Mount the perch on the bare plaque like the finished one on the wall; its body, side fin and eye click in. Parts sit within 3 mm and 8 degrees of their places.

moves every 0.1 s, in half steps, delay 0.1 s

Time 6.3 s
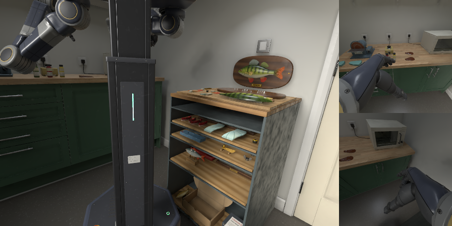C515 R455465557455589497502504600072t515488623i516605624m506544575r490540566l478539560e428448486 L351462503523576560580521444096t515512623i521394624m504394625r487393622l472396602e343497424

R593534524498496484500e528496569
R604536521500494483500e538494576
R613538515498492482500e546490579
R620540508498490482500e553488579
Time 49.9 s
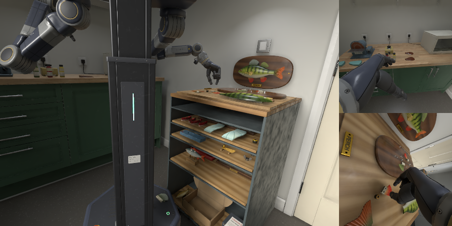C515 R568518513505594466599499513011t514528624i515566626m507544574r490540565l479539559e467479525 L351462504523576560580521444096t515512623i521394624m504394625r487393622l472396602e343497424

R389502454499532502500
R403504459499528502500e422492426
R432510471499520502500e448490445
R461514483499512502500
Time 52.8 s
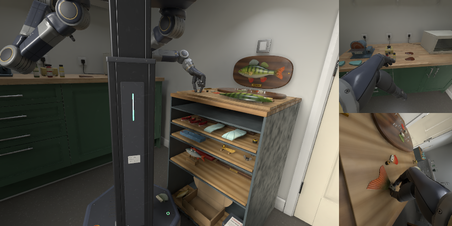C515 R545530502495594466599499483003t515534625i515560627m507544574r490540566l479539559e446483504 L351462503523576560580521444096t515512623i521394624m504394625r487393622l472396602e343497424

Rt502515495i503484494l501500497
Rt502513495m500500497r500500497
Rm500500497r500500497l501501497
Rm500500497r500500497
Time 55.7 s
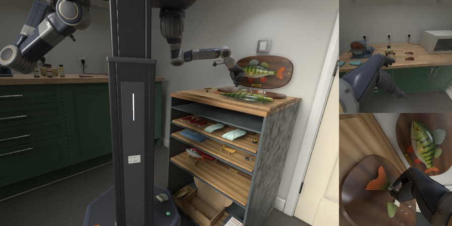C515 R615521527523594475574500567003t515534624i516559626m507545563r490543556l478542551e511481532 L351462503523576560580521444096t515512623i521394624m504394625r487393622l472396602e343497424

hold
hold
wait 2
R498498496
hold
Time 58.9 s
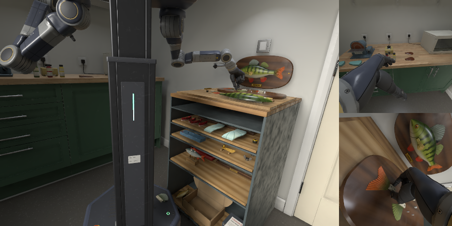C515 R615525527522596484574494567007t514532623i515564625m507544566r490542558l478541553e512483531 L351462503523576560580521444096t515512623i521394624m504394625r487393622l472396602e343497424

R499494497i500501500m500498504r500499503l500499502
R497480498t501493501m500500502r500500502l500500502
R483470493500508500500t501492500i500505500m500500502r500500502e482482512
R451474484497522501500t500497500m500500502r500500502l501500502e442484514
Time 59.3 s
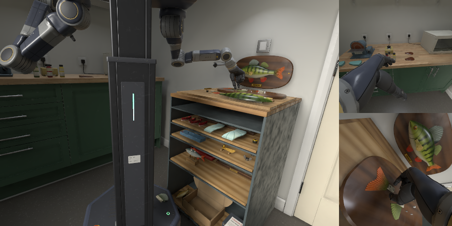C515 R614523527522596484575494566015t515524625i515567625m507542570r490541562l478540556e512482531 L351461504523576560580521444096t515512623i521394624m504394625r487393622l472396602e343497424

R419484474496536499500r500500502e405492509
R402492470494542501500m499500502r500500502l501500502e385494502
R397496467493546503500m499502503e381490495
R395498466492548502500m500501501l500500501e386486483
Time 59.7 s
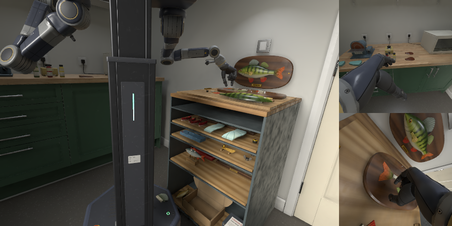C515 R596520521516596476590496544020t515522624i515571625m506542572r490541564l478540558e494480533 L351462504523576560580521444096t515512623i521394624m504394625r487393622l472396602e343497424

R398500465492546502500m500501501r500499501l500499501e391486475
R404504467493542503500m500501501
R421506474495536504500r500499501
R447510481496526502500
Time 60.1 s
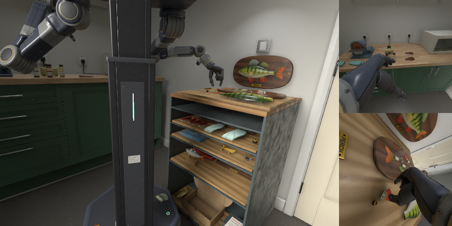C515 R574520514506594468599499514020t515522624i515572625m506543574r490541566l478539559e471477528 L351462503523576560580521444096t515512623i521394624m504394625r487393622l472396602e343497424

R472512488498516503500
R489510495
R497506498499502502500
hold
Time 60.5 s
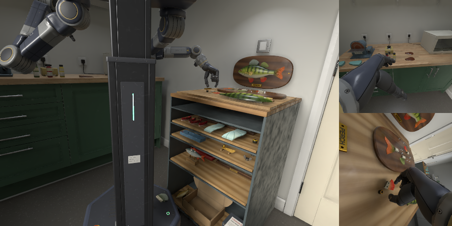C515 R568522512501594466600500503021t515522624i515572625m506544574r490540566l478539559e465478524 L351462503523576560580521444096t515512623i521394624m504394625r487393622l472396602e343497424

hold
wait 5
R503500499
hold
hold
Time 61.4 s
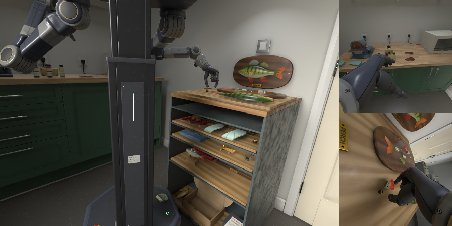C515 R568522512501594466600500503021t515522624i515572625m506544574r490540566l478539559e465478524 L351462503523576560580521444096t515512623i521394624m504394625r487393622l472396602e343497424

R511510498
R520520499500498500500
R522528500e514508504
R516532501500498500500
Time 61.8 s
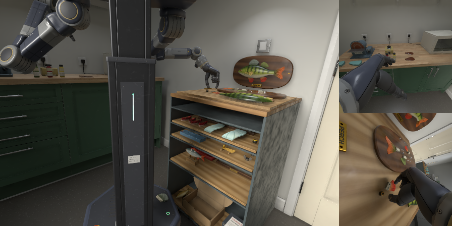C515 R570525512501594466600500504021t515522624i515572625m506544574r490540566l478539559e467480524 L351462503523576560580521444096t515512623i521394624m504394625r487393622l472396602e343497424

R507526500
R501516498
hold
R501502498
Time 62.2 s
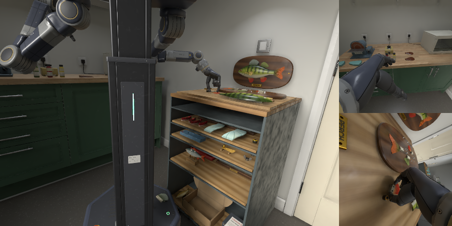C515 R572530512502594466600500505021t515522624i515572625m506544574r490540566l478539559e468481524 L351462503523576560580521444096t515512623i521394624m504394625r487393622l472396602e343497424

Rt500504500i500497500
Rt500505500i500496500
hold
Rt501505500i500495500
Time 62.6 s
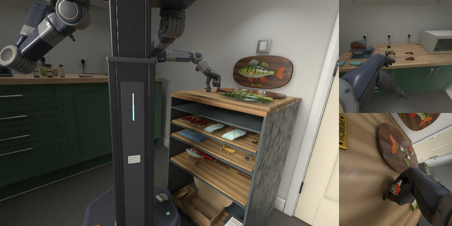C515 R572530513502594466600500505017t514525624i515570625m506544574r490540566l478539559e468481524 L351462503523576560580521444096t515512623i521394624m504394625r487393622l472396602e343497424

Rt501505500i500495500
Ri500495500
Rt500505500i500494500
Rt501505499i501495499
Rt502510497i502490497m500500497r500500497l501500498
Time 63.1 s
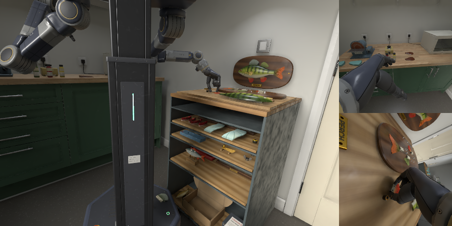C515 R572530513502594466600500505012t514528625i515567626m506544574r490540566l478539559e468481524 L351462503523576560580521444096t515512623i521394624m504394625r487393622l472396602e343497424

Rt502515495i502485495
Ri502486496m500500497r500500497l501501497
Rt501515496i502486496m500500497r500500497
Rm500500497l501501498
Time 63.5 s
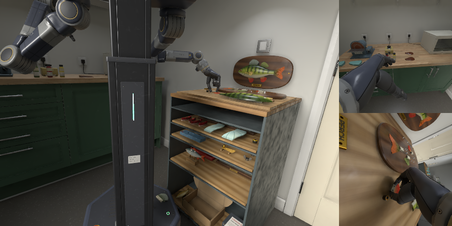C515 R572530512502594466600500505011t515529624i515566625m506544571r490540563l479540557e468482524 L351462503523576560580521444096t515512623i521394624m504394625r487393622l472396602e343497424

Rm500500497r500500497l500500498
hold
R501498498m500500497r500501497l500500498
R501480498500498500500
R507460497500494500500t501513497i502488497m500500497r500501497l500501498
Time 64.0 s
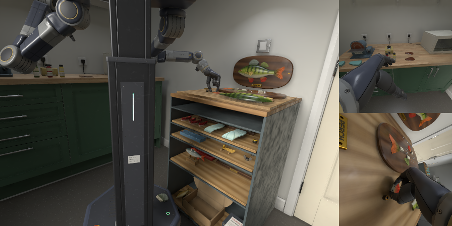C515 R572530512502594466600500505011t515529624i515566625m506544567r490540560l479540554e468481524 L351462503523576560580521444096t515512623i521394624m504394625r487393622l472396602e343497424

R522450500502474501500t501508498i501492498m500500497l500501498
R541452503502452501500t501507499i501493499m500501498r500501499
R554468505500438500500t501507498
R560488504500430500500t501509498i501491498r499501500
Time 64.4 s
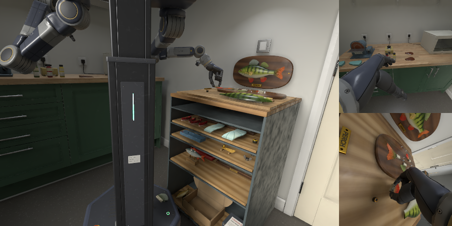C515 R577520513508594467597500524011t515529624i515566625m506544564r490541557l478541552e472478528 L351462503523576560580521444096t515512623i521394624m504394625r487393622l472396602e343497424

R563498504500424500500t501511497i501489497r499501499
R565500503501422498500t501512497i501487496
R565500503501422498500t501513496i502486496m500500499r500501499e625530497
R564502502501424498500t501515496i502485496e631514492
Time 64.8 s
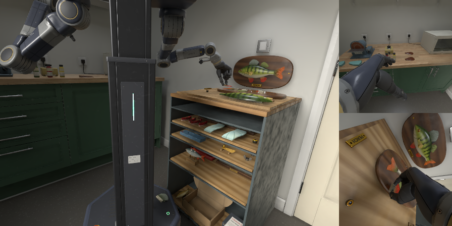C515 R591519515524594476571500571011t515529624i515566626m506545563r490542557l478541551e492485530 L351462503523576560580521444096t515512623i521394624m504394625r487393622l472396602e343497424

R564502502500424500500e635504482
R564502502502422501500e635496471
R565500503502424501500l500501499e631488460
R565500503502424501500e623482450
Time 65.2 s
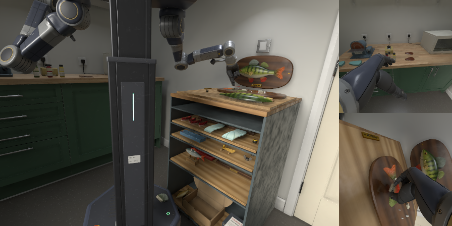C515 R605519517533594493520500598011t515529624i515566626m506545563r490543556l478541551e522487526 L351461503523576560580521444096t515512623i521394624m504394625r487393622l472396602e343497424

R565500503500424500500e617474441
R565500500501426498500e611466432
R558500500503434499500
R550500500503444499500
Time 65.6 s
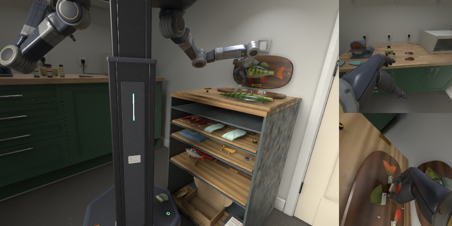C515 R620519519532594512464500593011t514529624i515566626m506545563r490543556l478542551e548481514 L351461503523576560580521444096t515512623i521394624m504394625r487393622l472396602e343497424

R539504502501454498500
R528510502500466500500
R514512500500480500500
R506506499501492498500
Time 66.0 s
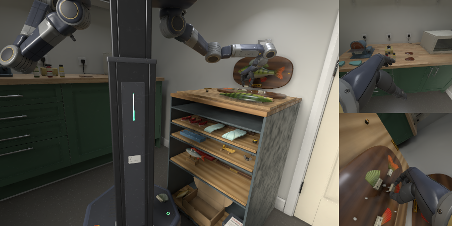C515 R629520520525594523433500575011t514529624i515566626m506545563r490543556l478542551e563473499 L351461503523576560580521444096t515512623i521394624m504394625r487393622l472396602e343497424

R500502500501496498500t501512497i502487496
Rt501508498i502492498
Rt501506498i501493498m500500501l501499501
R499498497m500500502r500500501
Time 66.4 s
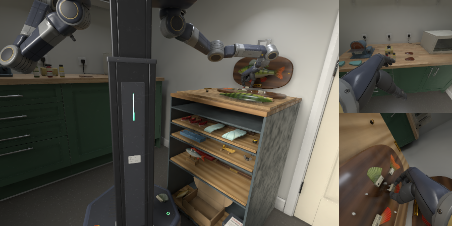C515 R630521520524594524430500571011t514529624i515566625m506545563r490543556l478542551e564472497 L351461504523576560580521444096t515512623i521394624m504394625r487393622l472396602e343497424

Rl501499502
Rr500499501
hold
hold
hold
